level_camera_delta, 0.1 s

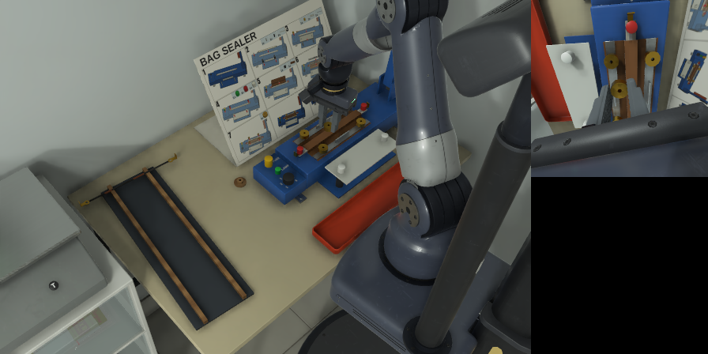R 151 1047 1057, -1 100 0, -82 0 57, 24. Base. Camera 1185, 0 76 65, 100 0 0

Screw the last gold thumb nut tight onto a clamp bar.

R520491550501464499476
